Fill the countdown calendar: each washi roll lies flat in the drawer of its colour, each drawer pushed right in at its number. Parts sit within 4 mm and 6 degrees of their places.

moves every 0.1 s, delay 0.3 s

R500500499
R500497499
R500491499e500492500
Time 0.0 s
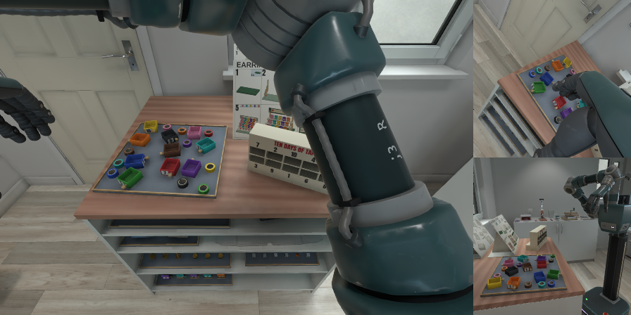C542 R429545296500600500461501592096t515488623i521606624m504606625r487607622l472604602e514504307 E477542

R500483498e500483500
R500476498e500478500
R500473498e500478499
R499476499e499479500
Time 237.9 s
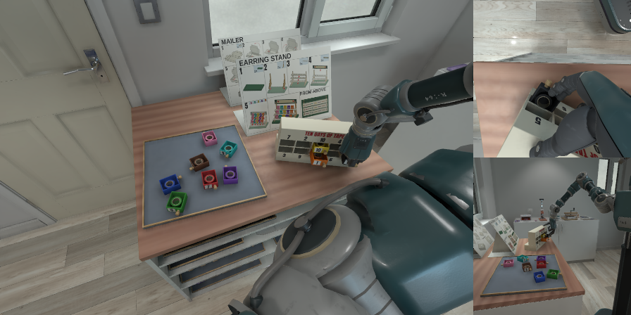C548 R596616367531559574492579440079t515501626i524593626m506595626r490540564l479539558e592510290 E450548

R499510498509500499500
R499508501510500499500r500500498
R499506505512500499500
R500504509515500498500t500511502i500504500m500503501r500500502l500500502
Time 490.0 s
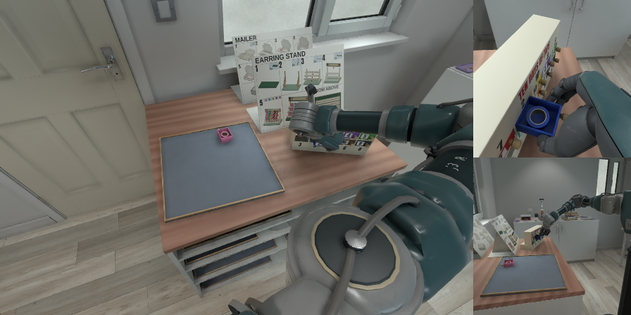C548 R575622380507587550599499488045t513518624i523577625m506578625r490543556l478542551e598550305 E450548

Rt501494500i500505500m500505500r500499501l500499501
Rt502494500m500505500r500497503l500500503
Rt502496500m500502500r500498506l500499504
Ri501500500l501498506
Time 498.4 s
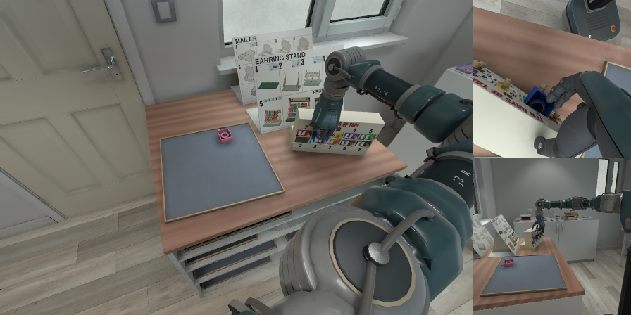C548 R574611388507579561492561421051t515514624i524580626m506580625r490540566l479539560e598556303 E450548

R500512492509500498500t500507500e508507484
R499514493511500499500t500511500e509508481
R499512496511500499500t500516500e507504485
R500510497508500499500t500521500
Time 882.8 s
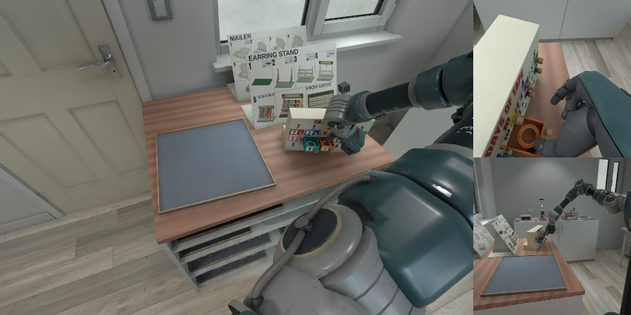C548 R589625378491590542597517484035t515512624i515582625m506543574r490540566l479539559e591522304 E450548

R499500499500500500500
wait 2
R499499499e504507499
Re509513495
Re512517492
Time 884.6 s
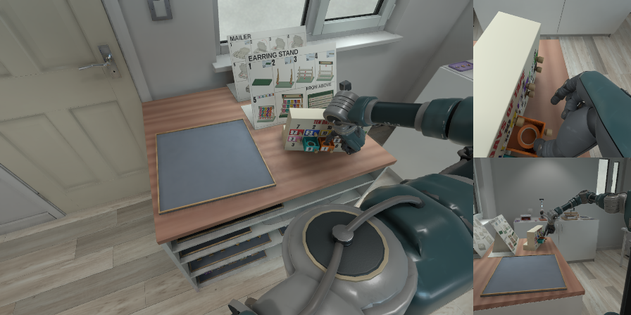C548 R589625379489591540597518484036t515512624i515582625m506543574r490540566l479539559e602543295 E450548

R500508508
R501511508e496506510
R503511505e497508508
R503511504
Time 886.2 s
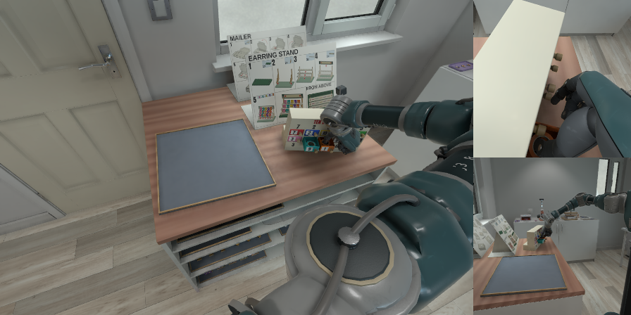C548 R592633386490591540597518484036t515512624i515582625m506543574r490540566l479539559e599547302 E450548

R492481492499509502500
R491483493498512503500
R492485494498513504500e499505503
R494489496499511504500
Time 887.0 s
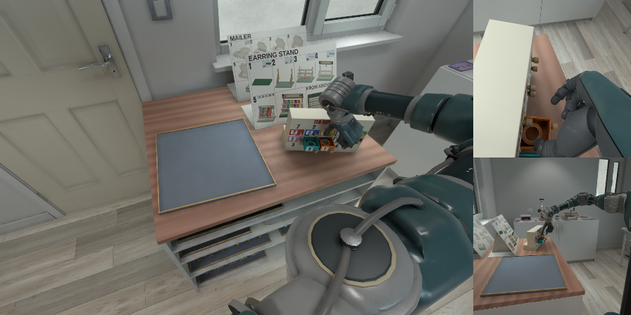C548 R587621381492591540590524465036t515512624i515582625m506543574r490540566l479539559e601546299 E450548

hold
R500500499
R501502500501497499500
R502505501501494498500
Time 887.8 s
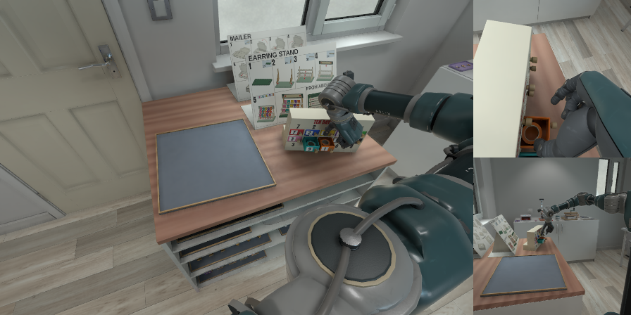C548 R587621381492591540591523465036t515512624i515582625m506543574r490540566l479539559e601546299 E450548

R504513504501494499500
R504512504e498506505
R504511503
R503509503
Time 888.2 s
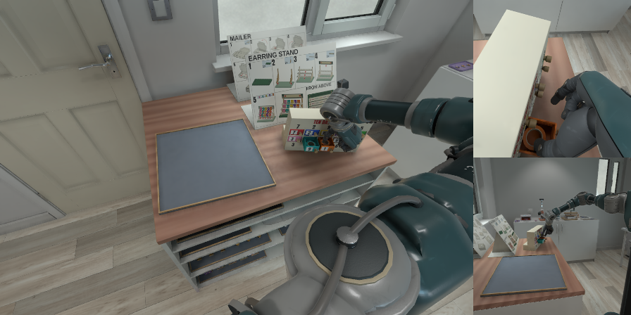C548 R589627383489591540596519482036t515512624i515582625m506543574r490540566l479539559e601545299 E450548

R505505502500501499500
R504501501
R503499500
R500497499
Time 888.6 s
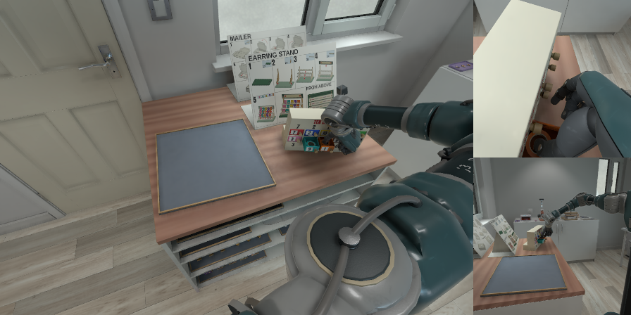C548 R591632385489591540597519484036t515512624i515582625m506543574r490540566l479539559e600547300 E450548

R497492497
R493486494
R491481492500503501500
R490480491499507502500
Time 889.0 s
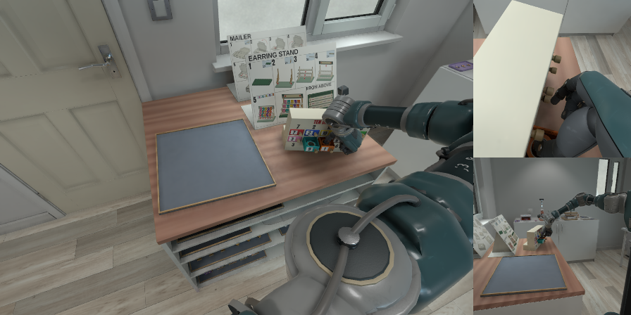C548 R593632385489591540597519483036t515512624i515582625m506543574r490540566l479539559e600547301 E450548

R489482493498512504500
R490484494498514504500e498506505
R492488496498512503500
R495491497499508502500
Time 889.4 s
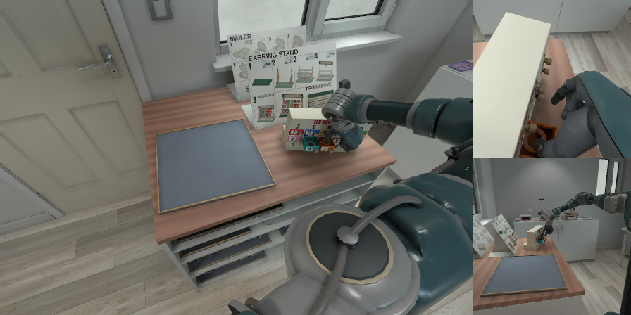C548 R590626383490591540596520479036t515512624i515582625m506543574r490540566l479539559e601545298 E450548

hold
hold
hold
R500497497500503502500t500495500i500505500
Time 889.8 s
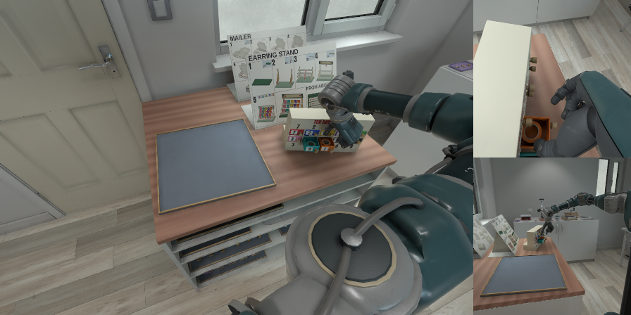C548 R587620381493592540590523463036t515512624i515582625m506543574r490540566l479539559e601546299 E450548

R500495496500506504500t500489500i500511500
R501491493500510507500t500485500i500515500
R501489491501514509500t500487500i500513500
R502487490501516510500
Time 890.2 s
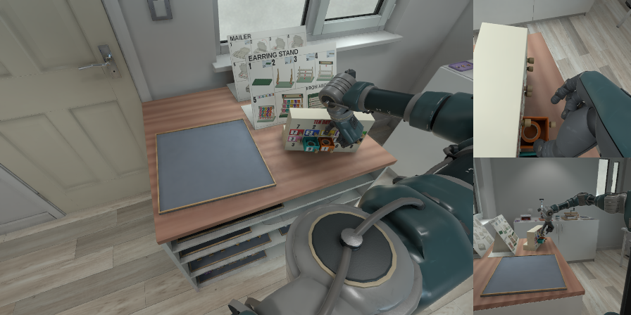C548 R587619380492591540588525459040t515509624i515585625m506543574r490540566l479539559e601546299 E450548

R501487491502516510500
R501488492502515510500e505508490
R500488493503515510500
R499489495504516509500
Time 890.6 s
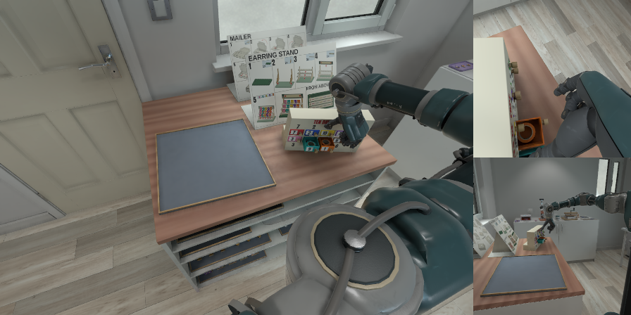C548 R588615377489590543574536443063t515494624i515600625m506543574r490540566l479539559e602547296 E450548

R497491498504516509500
R495494502505516509500
R493498505505516508500
R492503508506516507500
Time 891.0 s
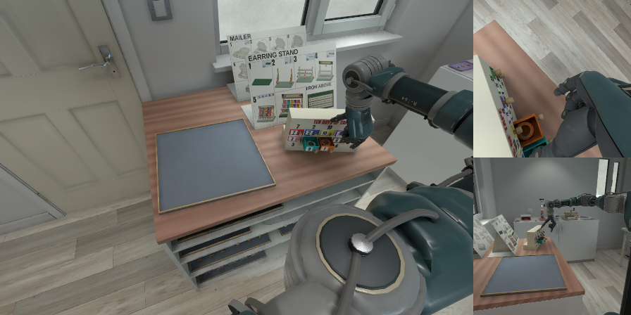C548 R588610376487586550554548431063t515494624i515600625m506543574r490540566l479539559e604549292 E450548

R493506509507516507500
R493507509507516507500e500510503
R494507508507516507500e498511503
R493507509507516506500
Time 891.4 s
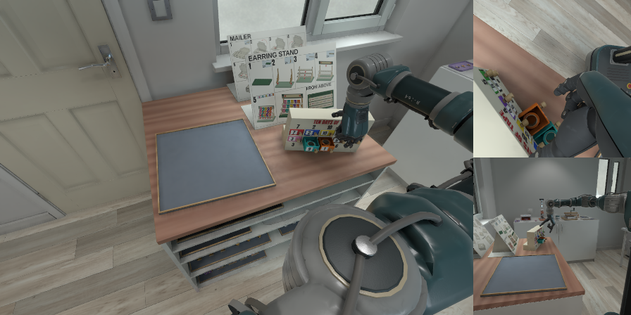C548 R585610379491580560530559425063t515494624i515600625m506543574r490540566l479539559e605551291 E450548

R494508508507515505500
R494506506506511504500
R496503503504507503500
R498501501502504501500
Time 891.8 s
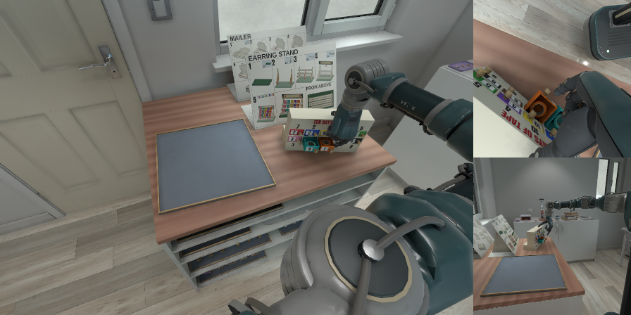C548 R583613383499573569507569427063t515494624i515600625m506543574r490540566l479539559e604555291 E450548

hold
R499500499
hold
hold
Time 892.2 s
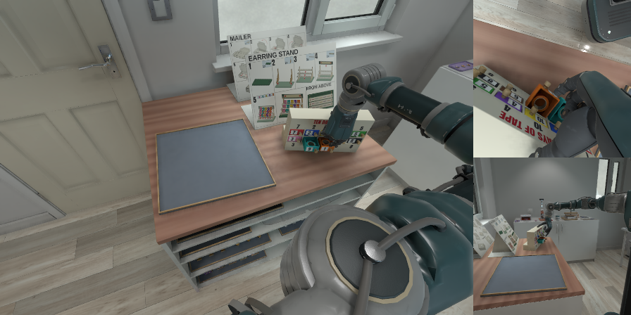C548 R583614385503569572497572431063t515494624i515600625m506543574r490540566l479539559e604555291 E450548

hold
R499503499501500500500
R500507500
R500510499503500500500
R499511499504500500500
R499513497505500499500e502505494
R499514498504500499500e501508496
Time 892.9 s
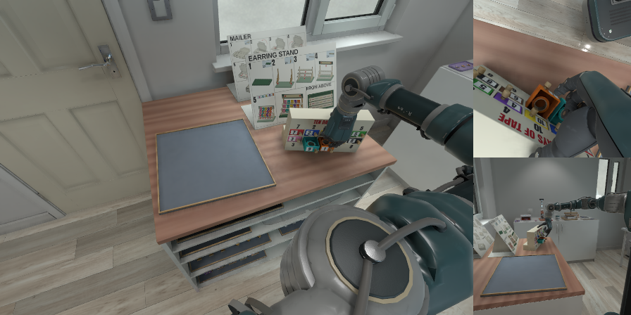C548 R583616385503569573497573431063t515494624i515600625m506543574r490540566l479539559e605556291 E450548

R499513499503500500500t500509502e501504497
R499510499502499500500t501514504e501502497
R499506500502499500500t501518505
R499503501503500500500t500521505
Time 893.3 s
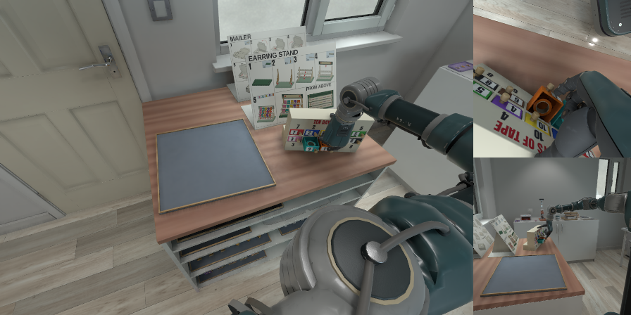C548 R583620385504563578498578437074t514483621i515600625m506543574r490540566l479539559e606557289 E450548

R499501501502500499500t500523506
R499501501501500499500t500524506
R499501501501500500500t500525505i500498501
R499502501502500500500t500525505i500496502
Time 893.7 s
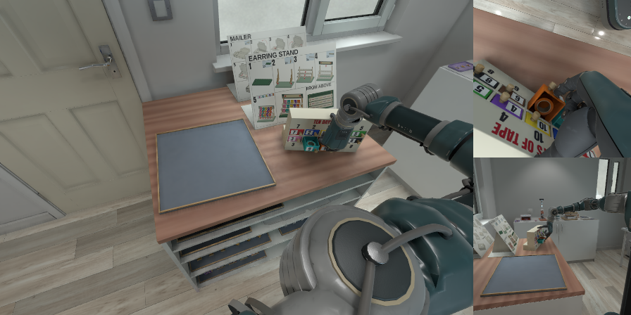C548 R583621386503557582498582443075t515483621i515601625m506543574r490540566l479539559e607558286 E450548

Rt500525504
R499503500t501525504i501492503
Rt501526504i501491503
Rt500526503i501490503
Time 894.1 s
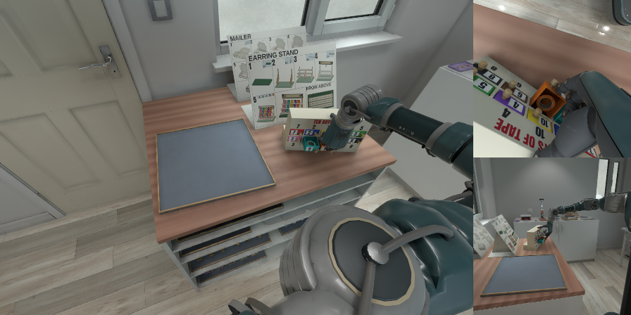C548 R583619386503554584498584446072t515488623i515606624m506543574r490540566l479539559e607558285 E450548

Rt500527503i501491502
Ri501491502
hold
hold
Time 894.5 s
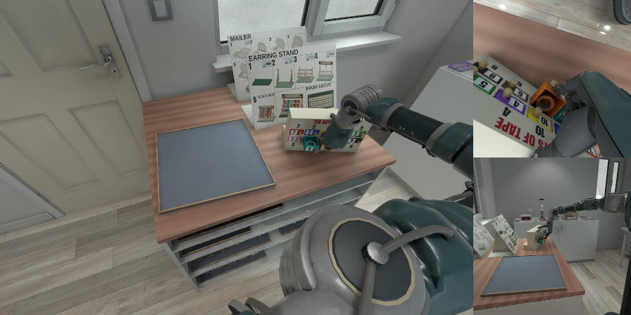C548 R583619386503554584498584446069t515490623i515603625m506543574r490540566l479539559e607558286 E450548

Ri501492502
Rt500527504
R499505500501500500500t499526504
R499506501503500500500t499525504
R499506501504500499500i500492502
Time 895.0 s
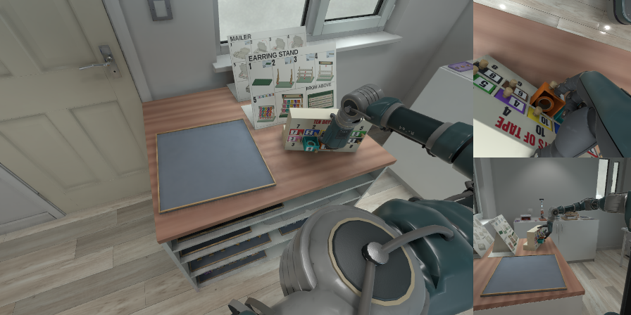C548 R583619387503554584498584446067t515490623i515601625m506543574r490540566l479539559e607558286 E450548

R499505501503500499500
R499504501
hold
hold
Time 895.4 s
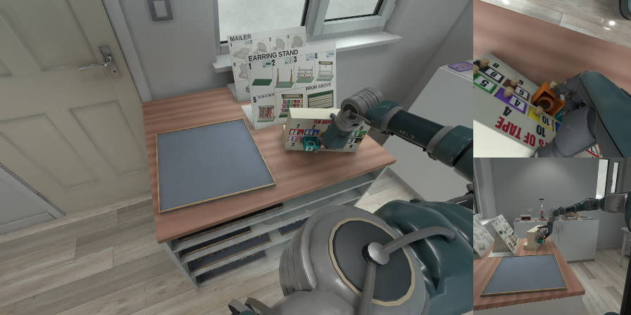C548 R583619387503550587498587450067t515490624i515600625m506543574r490540566l479539559e607558285 E450548

R499504501501500500500
R499505501503500500500
R499505501503500499500
R499505501503500499500t500524503
hold
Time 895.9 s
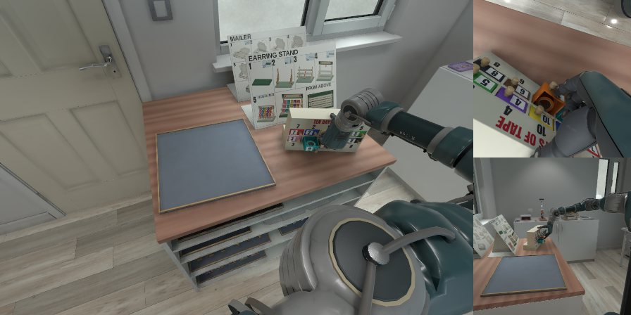C548 R583619387503548587498588452066t515491624i515600625m506543574r490540566l479539559e607559284 E450548

hold
hold
R499504501501500500500
R499505501503500500500t500524503
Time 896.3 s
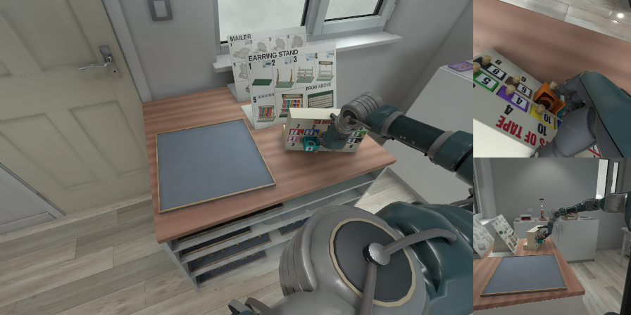C548 R583619388504544590498590456065t515491624i515600625m506543574r490540566l479539559e608559283 E450548

R499505501503500499500i501494502
R499505501503500499500
R499505501503500499500
R499505501503500500500
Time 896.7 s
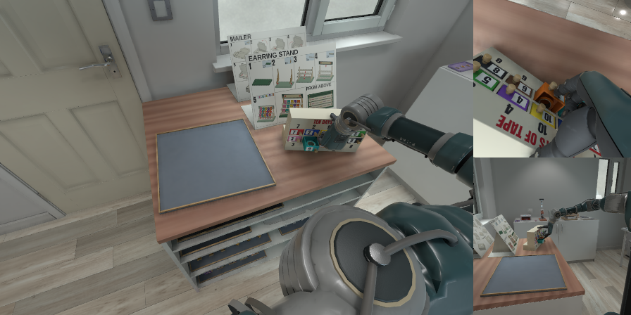C548 R583620388503542591498591458065t515492624i515599626m506543574r490540566l479539559e608560282 E450548

hold
Ri500495501
Ri500496501
hold
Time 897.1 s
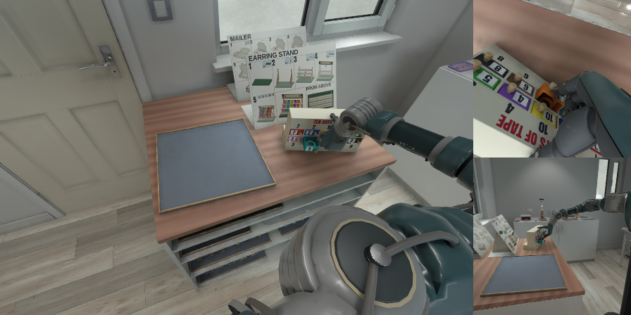C548 R583620389504538592498592462064t515492624i515599626m506543574r490540566l479539559e608560281 E450548

hold
R499504500501500499500i500497501
R499505501503500499500
R499505502504500499500
R499505502505500500500
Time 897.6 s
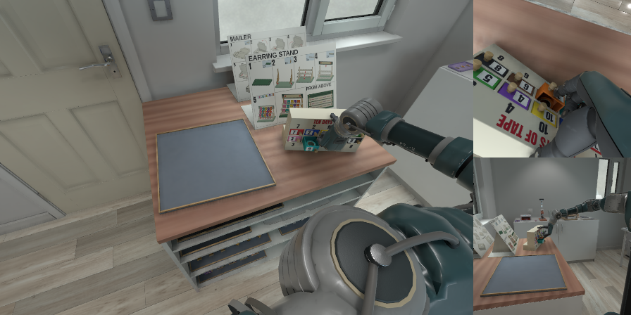C548 R583620389504538593498593462063t515493624i515599626m506543574r490540566l479539559e608560281 E450548

R499505502505500500500t500522502i501498500e500510495
R499505502505500500500
R499505502505500499500
R499505502505500499500
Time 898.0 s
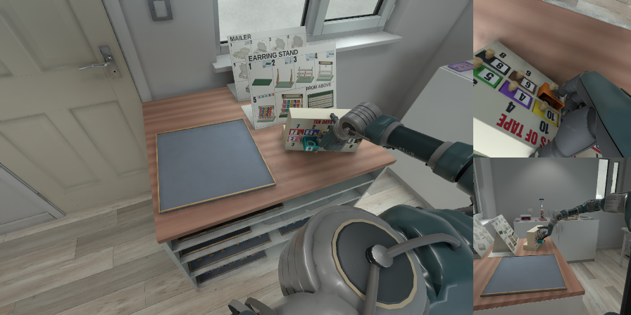C548 R583620390504532595499595468063t515493624i515599626m506543574r490540566l479539559e608561280 E450548

R499505502505500499500i500502499
R499505501505500500500t500520502i500503498
R499505502505500500500i501503498
R499505502505500500500i501505497
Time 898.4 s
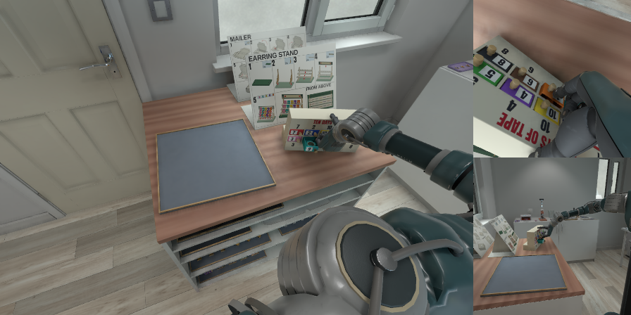C548 R583620390504525597499597475060t515494625i515596626m506543574r490540566l479539559e608565278 E450548

R499505501t500519502i500506497
Ri500506497
Rt500518502i500506498
Ri500504499
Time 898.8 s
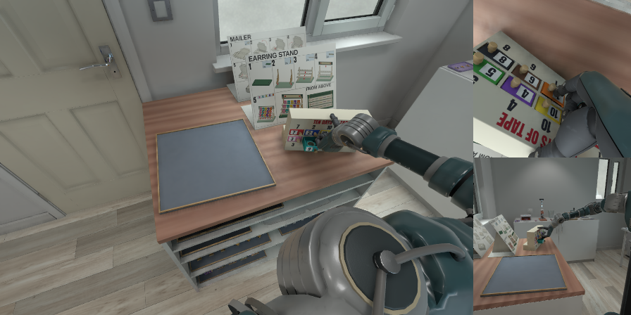C548 R583620391503519598499598481061t515495625i516599625m506543574r490540566l479539559e608567277 E450548

hold
R499504500501501499500i500498502
R499505501503501499500t499517502i499496502
hold
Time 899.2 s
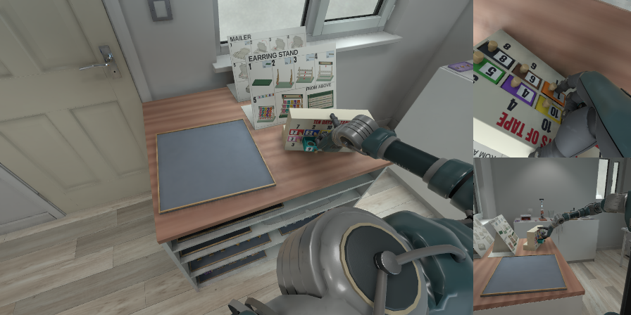C548 R583620391503518598499598482064t515495625i515604623m506543574r490540566l479539559e608568276 E450548

Ri500494502
Rt499517503i500494502
hold
R500503501501500500500i500494502
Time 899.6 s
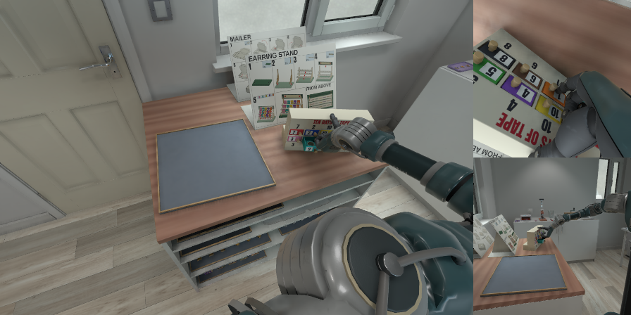C548 R583621392504515599500599485065t515494624i515604624m506543574r490540566l479539559e608570276 E450548

R500503501502500500500
R500503502t500517502i501494501
R499503502502500499500t500517502
hold
